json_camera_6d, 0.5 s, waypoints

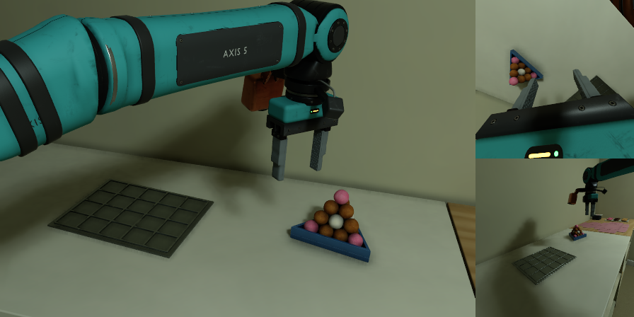R 100 14 789, -5 91 42, -84 19 -50, 70. Camera 558, 5 -91 -42
{"arm": {"position": [0.100, 0.014, 0.789], "rotation": [0.533, 0.380, -0.756, -0.844, 0.188, -0.501], "gripper": 0.070}}

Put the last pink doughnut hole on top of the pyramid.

{"done": true}
